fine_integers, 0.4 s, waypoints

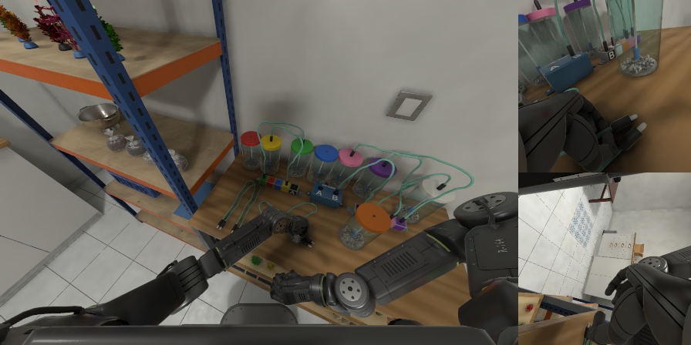R 231 -62 92, 62 36 -70, -50 87 0, 16, tips 14 19 90, 14 59 91, 6 36 62, -8 34 55, -18 33 50. L 391 -177 -3, -30 -29 -91, -70 72 0, 0, tips 16 -29 90, 16 -42 91, 5 -36 58, -8 -34 52, -18 -33 47. Base. Head 0 49. Camera 130 -1 672, 66 0 -75, 0 -100 0
23061,-6175,9195,-6072,22786,2554,1581,1418,1949,9034,1435,5931,9135,557,3648,6223,-846,3415,5529,-1792,3275,4995,39072,-17652,-262,10291,-25371,2233,0,1613,-2896,8960,1612,-4241,9100,506,-3644,5810,-848,-3368,5201,-1755,-3320,4698,0,0,0,-12,8489

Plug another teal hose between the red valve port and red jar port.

23107,-6231,9179,-6070,22787,2559,1602,1358,1911,9076,1438,5936,9131,559,3649,6233,-848,3420,5510,-1769,3278,5004,39640,-17224,2408,10289,-25375,2279,27,2010,-5720,6758,2324,-1793,6579,509,-3645,5399,-842,-3401,4875,-1780,-3373,4412,-6,-21,-1,12,8482
